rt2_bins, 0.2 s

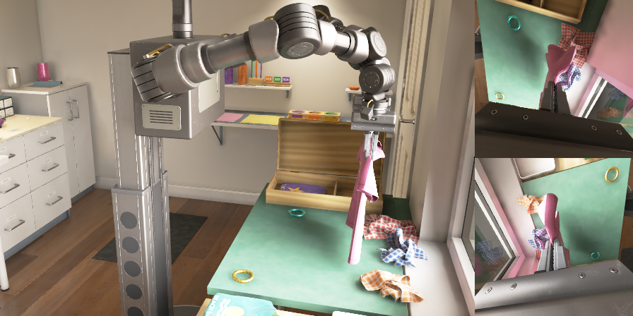R 622 -120 357, 0 1 -100, -100 1 0, 4. L 622 114 359, 1 0 -100, 100 -1 1, 3. Base. Camera 572 -1392 742, -23 92 -31, 97 25 1

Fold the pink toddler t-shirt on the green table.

0 134 128 129 128 128 128 255 135 128 128 128 128 128 249 128 128 128
